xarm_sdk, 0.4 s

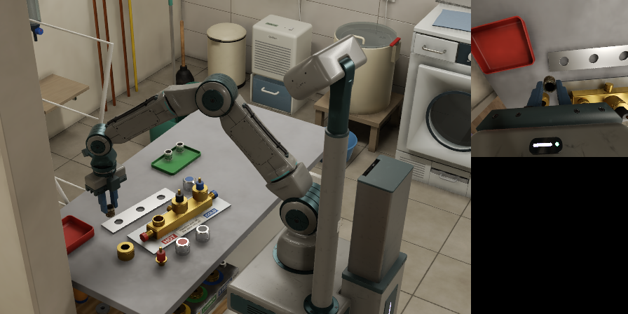R 593 190 106, -1 0 -100, -17 -98 0, 26. Base. Camera -638 1404 1387, 46 -70 -55, -84 -55 0
arm.set_servo_cartesian([592.6, 190.3, 106.0, 179.9, 0.7, -10.0])
arm.set_gripper_position(200)
base.move(0.0, 0.0, 0.0)

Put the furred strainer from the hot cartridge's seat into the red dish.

arm.set_servo_cartesian([672.0, 243.4, 88.2, 180.1, 0.4, -10.0])
arm.set_gripper_position(172)
